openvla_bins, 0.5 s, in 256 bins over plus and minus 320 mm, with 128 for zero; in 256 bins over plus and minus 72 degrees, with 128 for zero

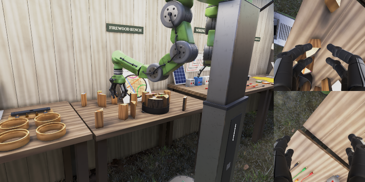R 617 -129 1510, -2 97 24, -97 -8 21, 126, tips 18 -74 147, 18 74 147, -18 74 147, -18 -74 147. L -121 36 1137, -2 97 25, -89 -13 44, 32, tips 19 24 146, 18 -24 147, -18 -24 147, -18 24 147. Base. Camera 484, 2 -97 -25

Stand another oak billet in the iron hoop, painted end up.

128 128 128 128 128 128 255 128 128 128 128 128 128 128 128 128 128 128 128 93 141 91 128 133 130 63 128 128 128 128 128 128 128 128 128 128 128 128 128 128 128
